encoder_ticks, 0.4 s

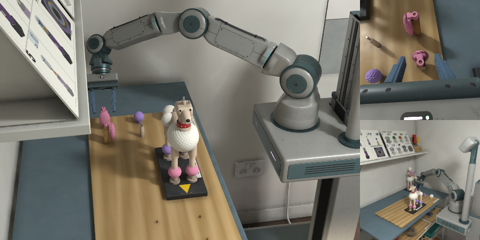R joints 33 65 18 51 21 82 63, 686 -153 86, 1 65 -76, 100 -2 -1, 55. Torso joints 531. Camera 680 1471 1037, -13 -84 -53, -99 15 0
2420,2793,2253,2625,2283,2982,2765,55,531

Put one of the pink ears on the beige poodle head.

2362,2589,2153,2849,2308,2803,3076,55,531
